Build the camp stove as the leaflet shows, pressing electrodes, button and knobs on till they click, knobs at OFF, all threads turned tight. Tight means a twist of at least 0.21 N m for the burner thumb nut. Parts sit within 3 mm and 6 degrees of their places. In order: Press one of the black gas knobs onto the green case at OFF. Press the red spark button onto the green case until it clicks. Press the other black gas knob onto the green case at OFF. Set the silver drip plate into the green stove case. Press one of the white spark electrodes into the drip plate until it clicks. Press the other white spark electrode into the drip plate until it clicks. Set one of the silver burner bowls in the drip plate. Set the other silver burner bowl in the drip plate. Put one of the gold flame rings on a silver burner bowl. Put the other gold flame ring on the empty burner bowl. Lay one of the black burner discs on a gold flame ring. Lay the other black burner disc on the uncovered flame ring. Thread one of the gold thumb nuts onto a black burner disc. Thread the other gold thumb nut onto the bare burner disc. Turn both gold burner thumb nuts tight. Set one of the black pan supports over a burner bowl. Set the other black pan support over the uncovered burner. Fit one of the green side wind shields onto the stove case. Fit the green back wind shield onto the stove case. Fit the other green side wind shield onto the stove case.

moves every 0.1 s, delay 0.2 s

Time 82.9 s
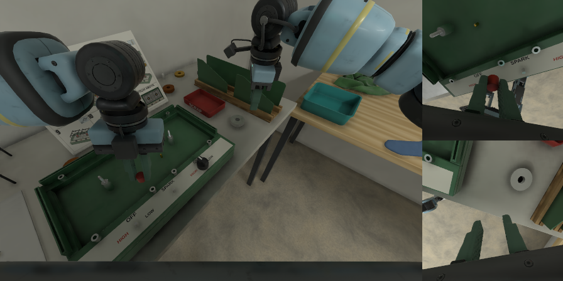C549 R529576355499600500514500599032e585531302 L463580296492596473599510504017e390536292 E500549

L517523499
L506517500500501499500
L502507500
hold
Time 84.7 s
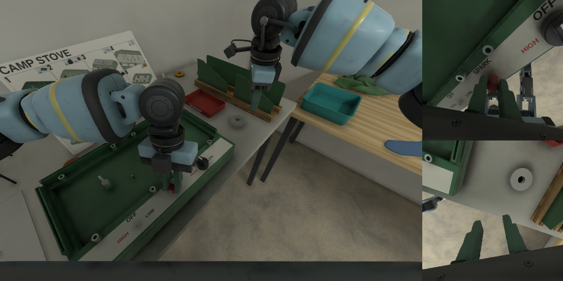C549 R529576355499600500514500599032e585531302 L474595297493595470598500478017e402546299 E500549

hold
L500503500
L500506500
L500508500
L500509499
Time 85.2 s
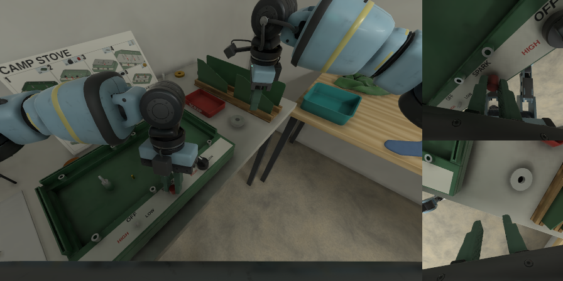C549 R529576355499600500514500599032e585531302 L474596297493595470598500478017e402546299 E500549

L499513499
L499515498
L499515498
hold
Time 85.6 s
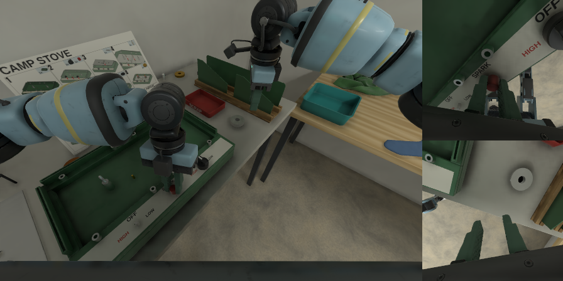C549 R529577355499600500514500599032e585531302 L474597297493595470598500478017e402547300 E500549

hold
hold
L499506499e499500500
L500501500e500497500
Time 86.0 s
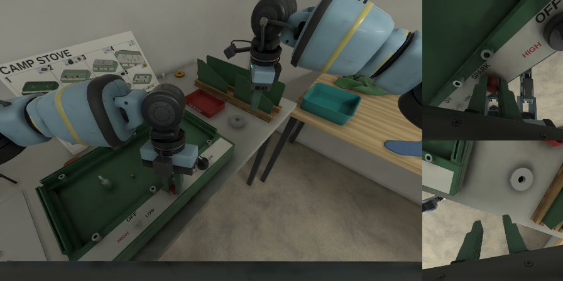C549 R529577355499600500514500599032e585531302 L474597297493595470598500478017e402548300 E500549

L500499500e500497500
L500497501
hold
hold
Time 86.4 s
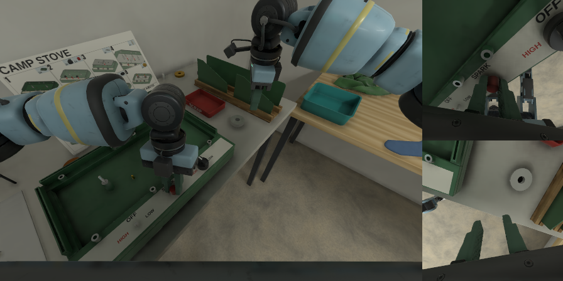C549 R529576355499600500514500599032e585531302 L474597297493595470598500478017e402546299 E500549

hold
hold
L500497501500500500516
hold
hold
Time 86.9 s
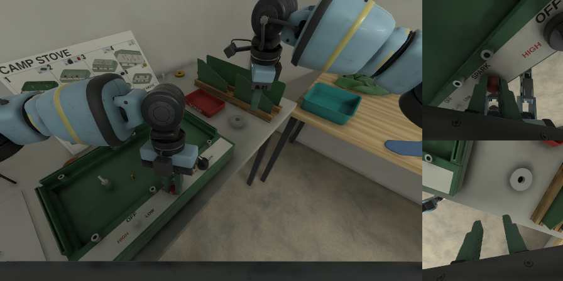C549 R529576355499600500514500599032e585531302 L474597297493595470598500478017e402546299 E500549

hold
L500493499
L499481500
L494471506500499500500
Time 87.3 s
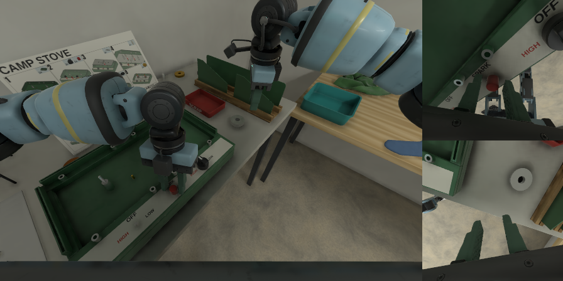C549 R529576355499600500514500599032e585531302 L474596297493595470598500478033e402546299 E500549

L486468515500497501500
L475472526503488503500
L465481536507474506500e475482486
L459489543509466507500e474484484
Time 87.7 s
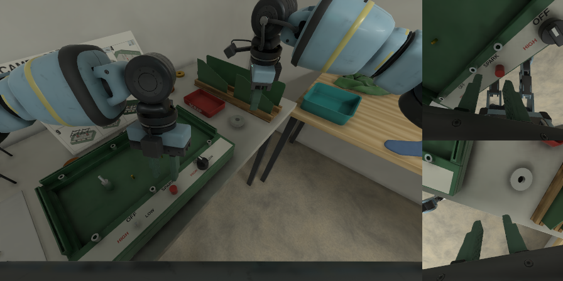C549 R529576355499600500514500599032e585531302 L470584301494595471598501482033e400541299 E500549

L458495545509467506500
L457499546509469505500
L456499547508469504500
L456499547508469503500
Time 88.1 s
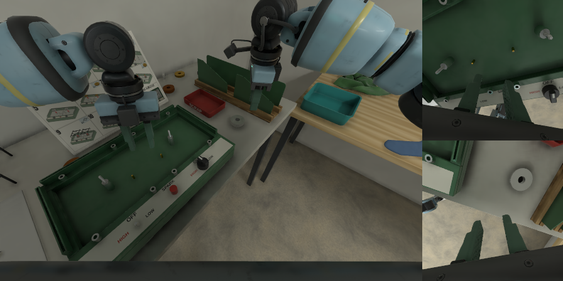C549 R529576355499600500514500599032e585531302 L453579320497598481595509530033e389535292 E500549

L456500548508469503500e491497493
Re500497500 L457500547507470502500e495496495
L458499546507470501500e498498498
L463499540507474500500
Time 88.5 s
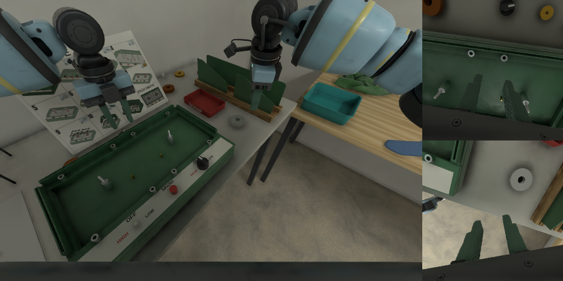C549 R529576354499600500514500599032e585530302 L433578340499600491571507571033e383534287 E500549

L473501529505481500500
L484500518503489500500
L494500508502495500500
hold
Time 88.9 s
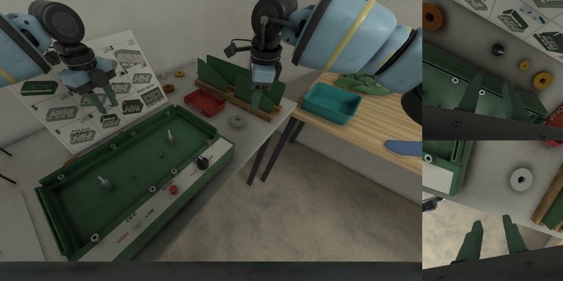C549 R529576354499600500514500599032e585530302 L419578355501600499543501590033e383534287 E500549

hold
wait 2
L501501500
L502501500
hold
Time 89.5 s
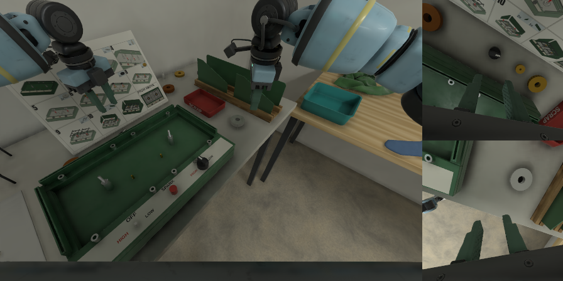C549 R529576354499600500514500599032e585530302 L418578356501600500540499591033e383534287 E500549

hold
hold
B500499502
B501497507
B503493514
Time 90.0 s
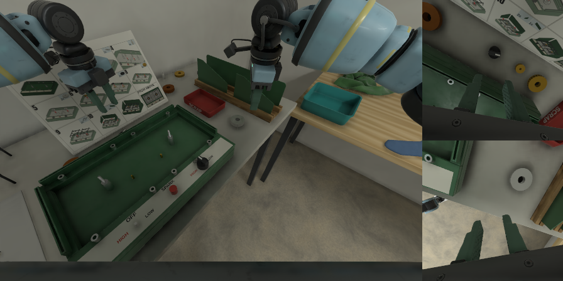C549 R529576354499600500514500599032e585530302 L419578356501600500540499591033e383534288 E500549

L500500500 B505489521
B506485529
B508482536
B509480543
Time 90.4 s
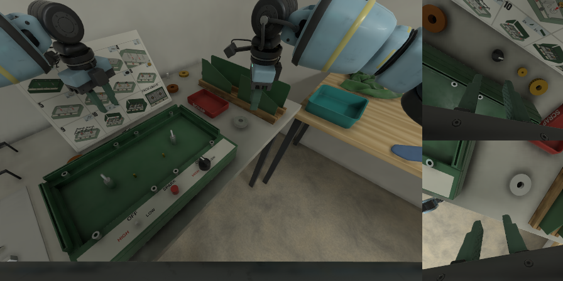C549 R529576355499600500514500599032e585530302 L419578356501600500540499591033e383534288 E500549

B511477548
B512474554
B513471560
B514469564
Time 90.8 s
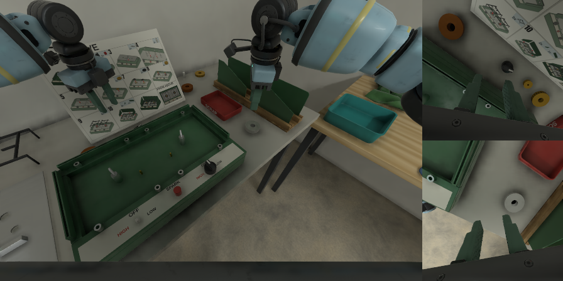C549 R529576355499600500514500599032e585530302 L419578356501600501540499591033e383534288 E500549

B516467569
B517466572
B517465574
B517464575
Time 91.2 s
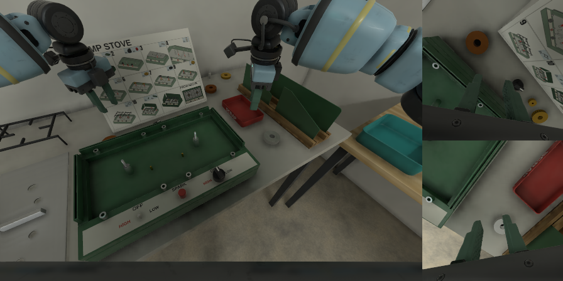C549 R529576355499600500514500599032e585530302 L419578356501600501540499591033e383534288 E500549

B518463578
B518463578
B518463578
B518463578
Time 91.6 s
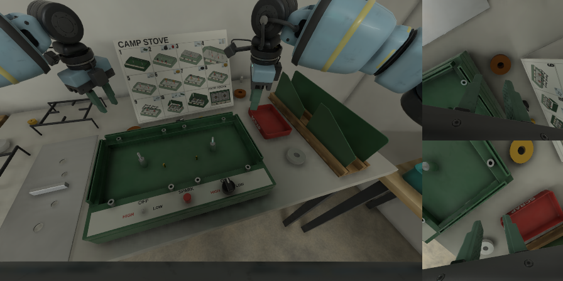C549 R529576355499600500514500599032e585530302 L419578356501600501540499591033e383534288 E500549

B518463576
B517465573
B516467570
B515469566
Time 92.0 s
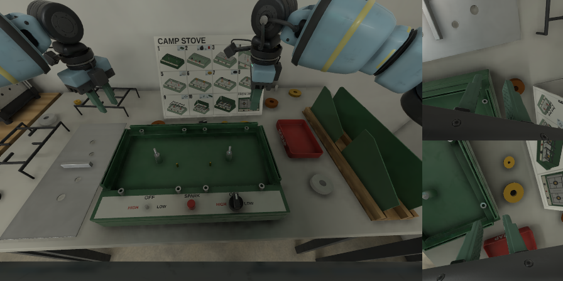C549 R529576355499600500514500599032e585530302 L419578356501600501540499591033e383534288 E500549

B514470563
B513472559
B511474553
B510477546
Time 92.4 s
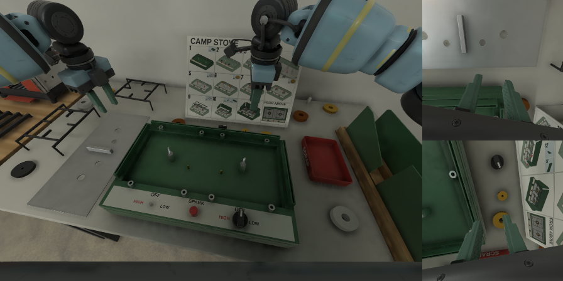C549 R529576354499600500514500599032e585530302 L419578356501600501540499591033e383534287 E500549

B509480540
B507484534
B505488527
B504491520
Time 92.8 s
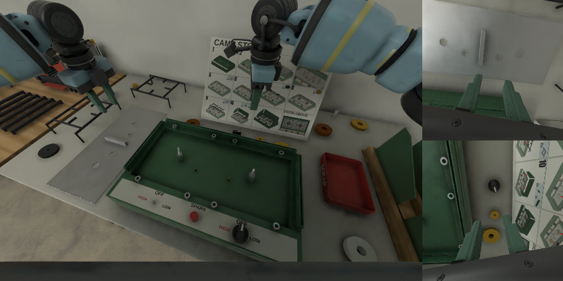C549 R529576355499600500514500599032e585530302 L419578356501600501540499591033e383534287 E500549

B503494512
L500500500
hold
hold
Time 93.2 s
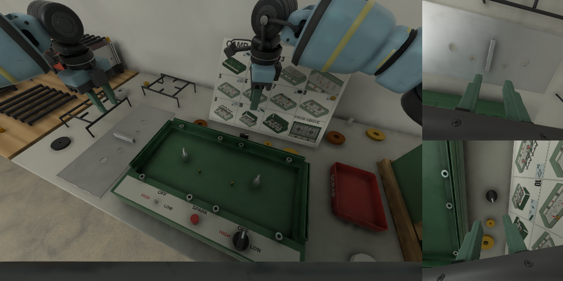C549 R529576354499600500514500599032e585530302 L419578356501600500540499591033e383534288 E500549

hold
hold
hold
R499514500
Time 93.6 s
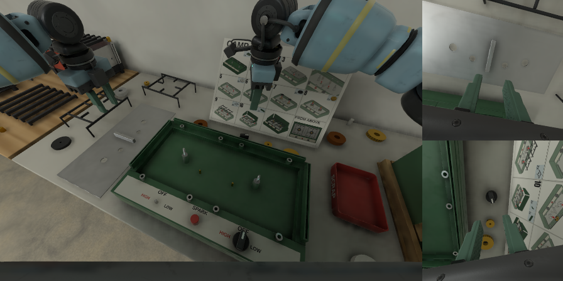C549 R529576355499600500514500599032e585530302 L419578356501600500540499591033e383534288 E500549

R498531500
R497548500500499499500
R497557501
R497556500500499500500
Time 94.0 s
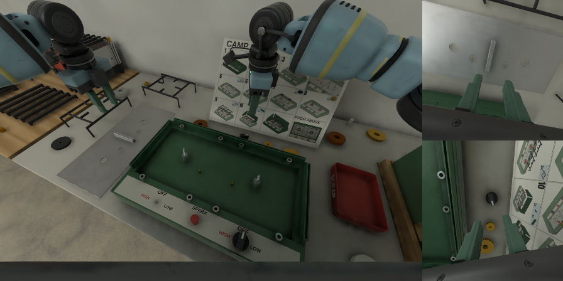C549 R529583354499600500514500599032e586533302 L419578356501600500540499591033e383534288 E500549

R497547500500499500500
R499534500
R500523500
R500511500
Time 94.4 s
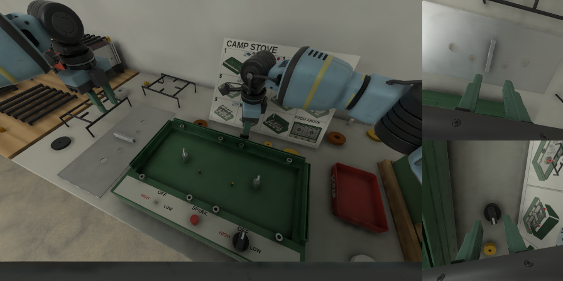C549 R528605354500600500513500599032e585545303 L419578356501600500540499591033e383534287 E500549

hold
hold
hold
R500499500500500500468
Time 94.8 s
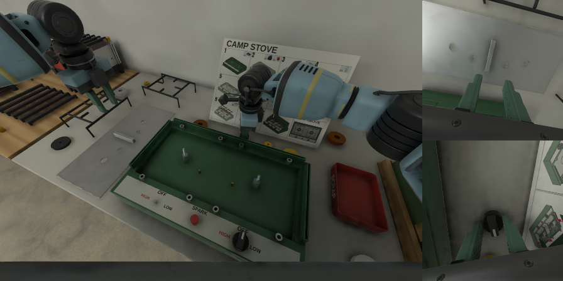C549 R528612354500600500513500599032e584548303 L419578356501600500540499591033e383534287 E500549

hold
R500500500
hold
hold
hold
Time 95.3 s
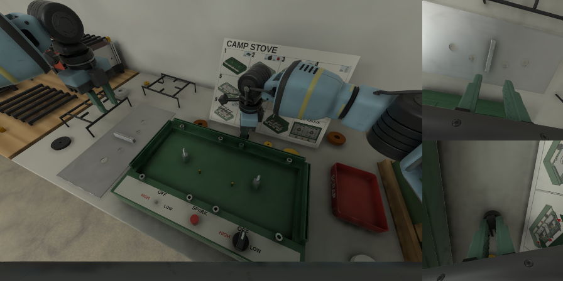C549 R528612354500600500513500599011e584548303 L419578356501600500540499591033e383534287 E500549

R500493500 L500504500
R500480500 L499512500
R498466498 L498521501
R494457493 L497529501
R489453488 L497530501
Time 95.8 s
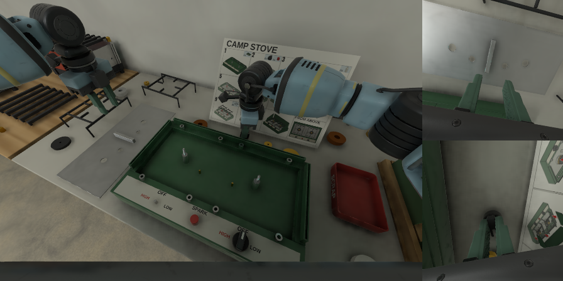C549 R528608354500600500513500599011e584546303 L418581356501600500541499591033e383535287 E500549

R484455484 L498523501500499501500
R477460477500494500500e493476500 L499513501
R471467469499483500500 L500505500500500500500
R464474462499474499500
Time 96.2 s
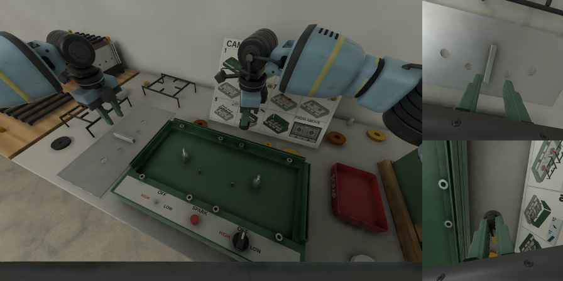C549 R523588350500600500513500599011e584537303 L417592356500600500540500592033e382540287 E500549

R459482458499469499500
R456490456499468500500
R455496454499469500500
R455501453500472500500
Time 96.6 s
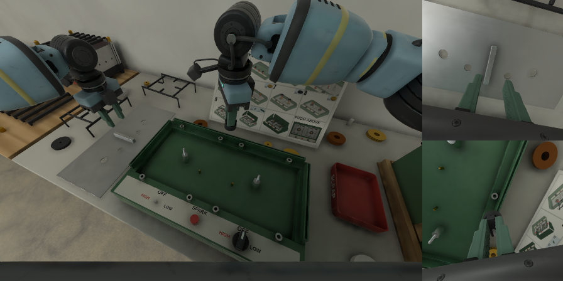C549 R508577334500600500478500598011e578529304 L417594356500600500540500592033e382541287 E500549

R455503454500474500500
R455504454499473500500
R455505454499473500500
R457509456500474500500
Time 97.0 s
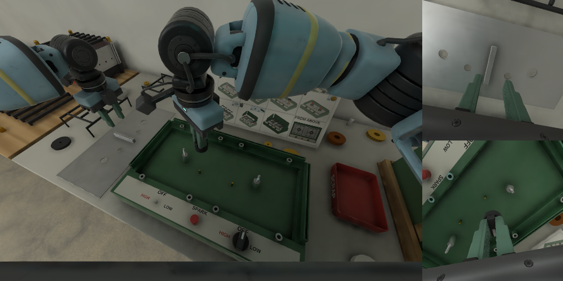C549 R489576314500600500439500579011e564529305 L417594356500600500540500592033e382541287 E500549

R459516457500474500500
R467522466499479500500
R482525482
R493520494500498500500
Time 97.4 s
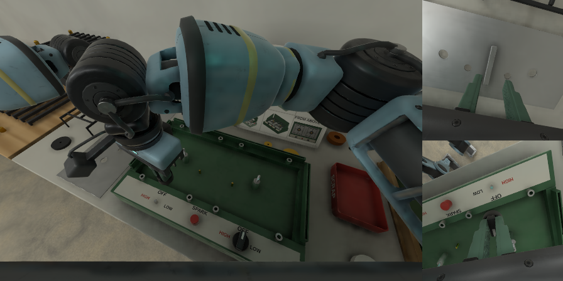C549 R470580294500600500412500548011e545531304 L417594356500600500540500592033e382541287 E500549

R499509498
R500502500
hold
hold
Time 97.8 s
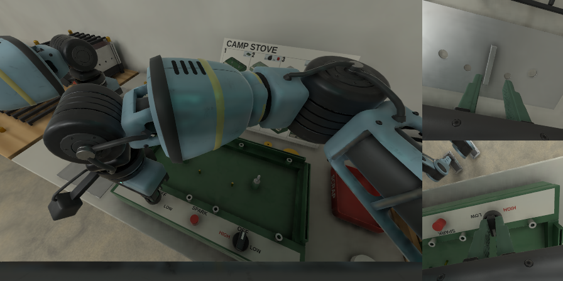C549 R465587289500600500408500540011e540535303 L417594356500600500540500592033e382541287 E500549

hold
R500502498
R499505497e500500500
R499510498e500501500
R500513500
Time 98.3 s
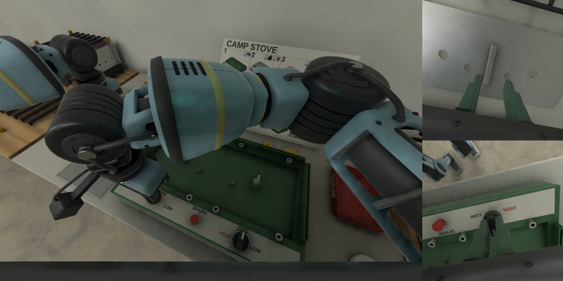C549 R465588289500600500408500540011e540535303 L417594356500600500540500592033e382541287 E500549

R501510500
hold
hold
hold
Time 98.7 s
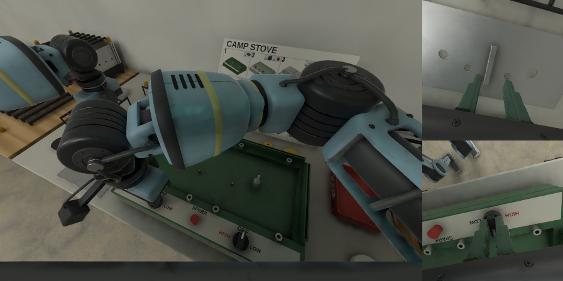C549 R465592288500600500408500540011e540536303 L417594356500600500540500592033e382541287 E500549

R500503500 L499513498
R500506500 L498527496
R500509500 L498537496e496513496
R500511501 L499538497e499512499
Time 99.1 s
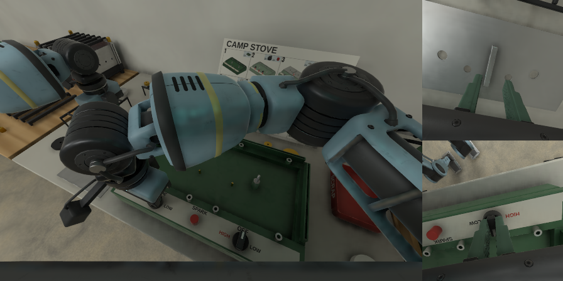C549 R465593288500600500408500540011e540537303 L417597356500600500540500592033e382542287 E500549

R500515501 L499532499
R500517501 L499522501500499500500
R500518501 L500512501
hold
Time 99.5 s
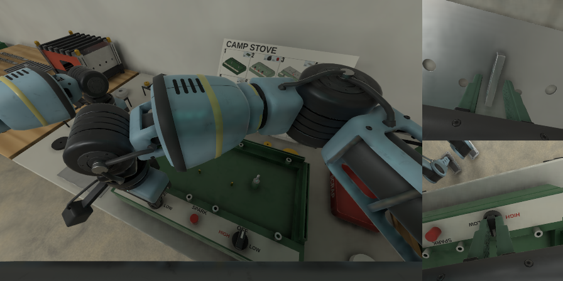C549 R464594288499600500408500540011e539537304 L416612355500600500540500592033e381548287 E500549

hold
L499500501
hold
L498500502
L497500502
hold
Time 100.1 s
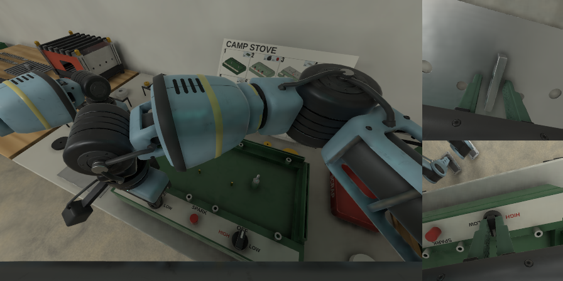C549 R464594288499600500409500540011e539537304 L417614355500600500539500592033e381549287 E500549

hold
hold
R500509501
R500501500 L499501502
R500498500
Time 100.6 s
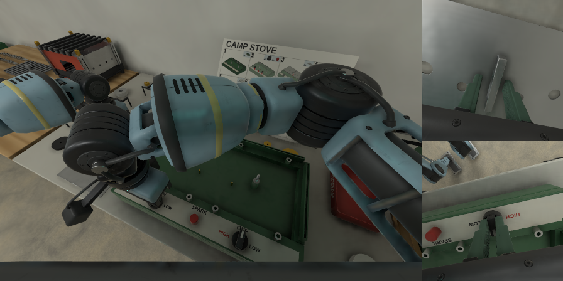C549 R464594288499600500408500540011e539537304 L416613355500600500539500592033e381549287 E500549

R500497500
hold
hold
hold
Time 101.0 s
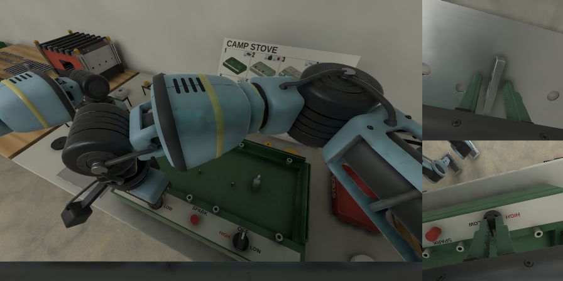C549 R465594288500600500408500540011e540537303 L416613355500600500539500592033e381549286 E500549

R500496500500500500521 L500501500500500500467
hold
R500498500
hold
hold
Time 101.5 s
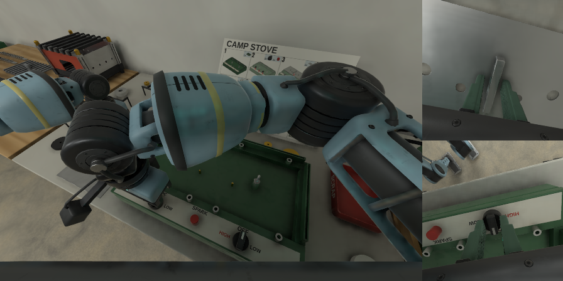C549 R465593288499600500409499540031e540537303 L416613355500600500539500592019e381549286 E500549

hold
R500499500
R501488500
R503475501 L500498499
R514468503 L500488499
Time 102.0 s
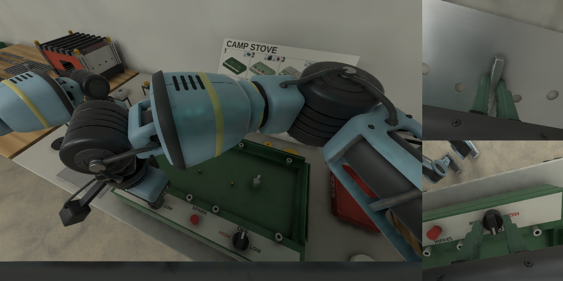C549 R464592288500600500408500540032e540537303 L416613355500600500540500592012e381549287 E500549

R527469506501501499500 L501474500
R543476510502501499500 L506460499
R554484513502500499500 L510453496
R559491515502500498500 L515453493e501479501
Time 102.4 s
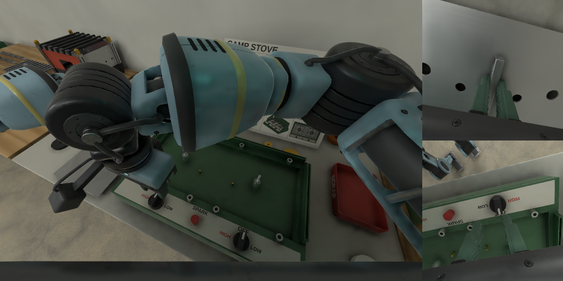C549 R471580290500600501409500541032e546530304 L416608355500600500539500592012e381547286 E500549

R560497515503500498500 L521457490500502500500e503479502
R561499515503500498500 L528461486500508500500e504482502
R561499514502500498500 L535466483500516500500e508486505
R561498515502500498500 L544470480500527500500e512487508
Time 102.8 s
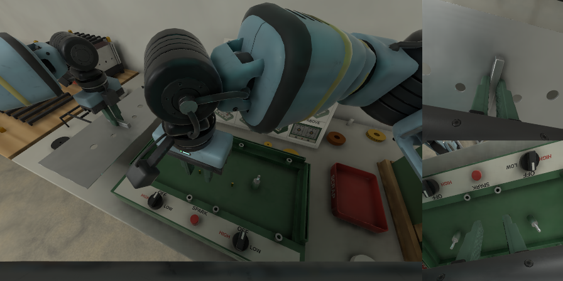C549 R495576296502600505409499541032e570528304 L423589352500600500540500592012e381539286 E500549

R561499516502500499500 L550476477500535500500e515489510
R561499518502500498500 L553483474500536500500e518493512
R559498520503500498500 L554486475500534499500e523491514
R558499521502500498500 L555493474500531500500
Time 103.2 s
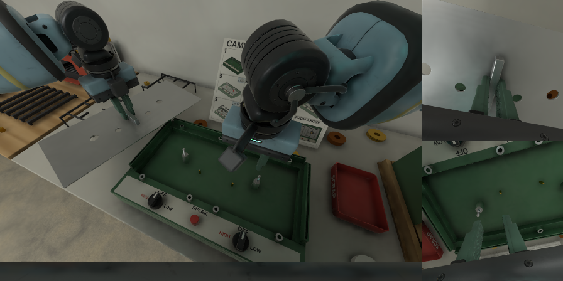C549 R522575303503600509409500541032e596530297 L441576343499600500571500570012e386533290 E500549

R558499523502500498500 L556496474500529500500
R558499525503500499500 L556497473500529500500
R557499526503500499500 L555497473500529500500e536495515
R555498527502500498500 L555497473500529499500e539496514
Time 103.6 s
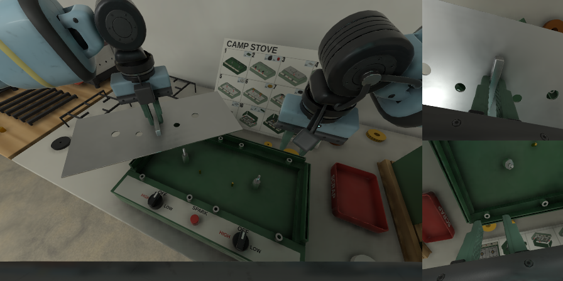C549 R548575312506599512409500541032e617533284 L465573332500600500596500528011e398531296 E500549

R554498529503500498500 L555499474500529499500e543498513
R554499532503500498500 L553507475500528500500e543502511
R553499533503500498500 L547515478500525500500e538505508
R552499535503500499500 L531520485500516499500
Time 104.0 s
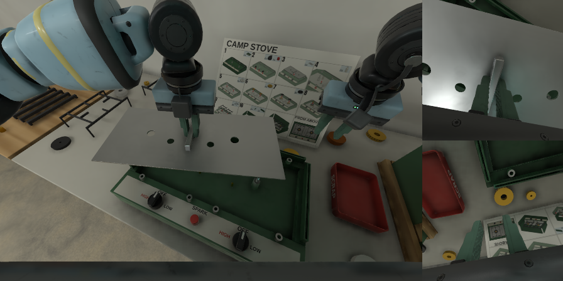C549 R572574324507598517409500540032e629536271 L489572320500600500599500483011e415529303 E500549

R551498536503500499500 L514519493
R549497537503500498500 L504513498
R548498538503500498500
R549499539503500498500e494497509
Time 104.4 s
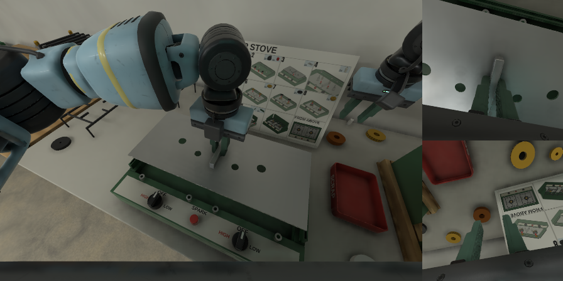C549 R595574339509597521409500541032e632537266 L503581314500600500591500459011e426533305 E500549

R548500539503500498500e491496512
R547504539504500498500
R546510538504500498500
R541523534503500499500
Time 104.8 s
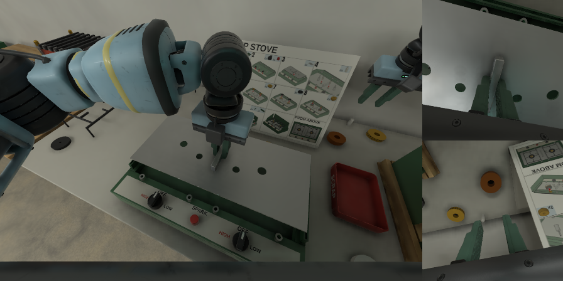C549 R617574356511596524409500541032e630537270 L503582314500600500591500460011e427534305 E500549

R532531528
R519532518502500499500
R506526509
R499515503
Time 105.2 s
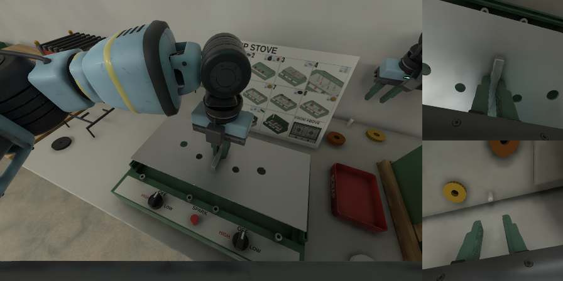C549 R636583370512595527409500541032e623540279 L503582314500600500592500460011e427534305 E500549

hold
R499500501
hold
hold
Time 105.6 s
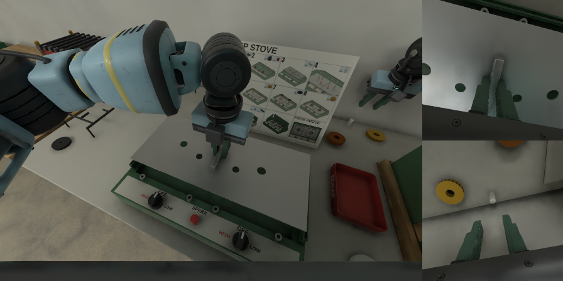C549 R638591372513595529409500541032e622543280 L503582314500600500592500460011e427534305 E500549

hold
hold
R499499500 L501499499
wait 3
R501509503 L499503498499500501500
R502519506499499500500 L498508497499499502500
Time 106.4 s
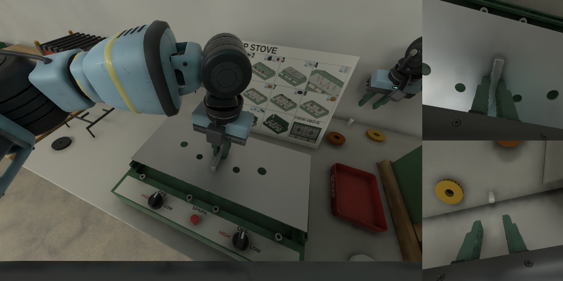C549 R637590372513595529409500541032e622543280 L504582314500600500592500460011e427534305 E500549

R502529507 L498514498
R502534506 L499518500
R501533504 L500521500
R500529502 L500522500
